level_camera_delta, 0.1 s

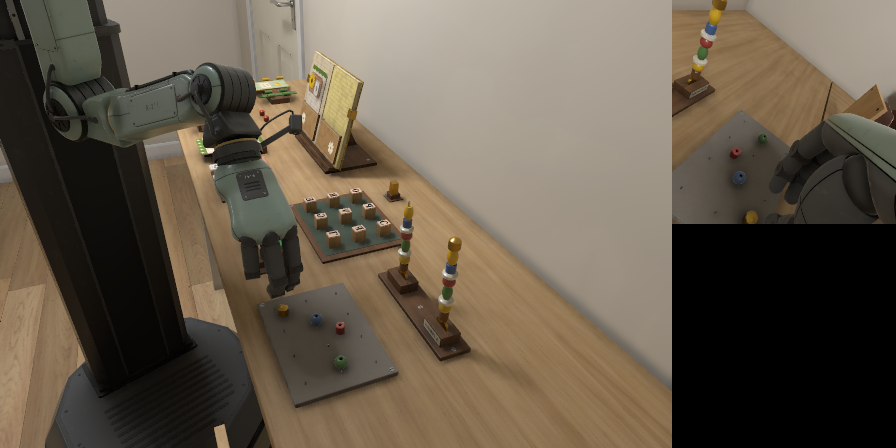R -86 442 555, 1 100 0, 39 0 -92, 21, tips 20 36 148, 31 76 150, 8 77 150, -14 48 80. Camera 528, 0 54 84, 100 0 0

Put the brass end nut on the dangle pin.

R501503500500500500501t500500500i500500500m500500500r500500500
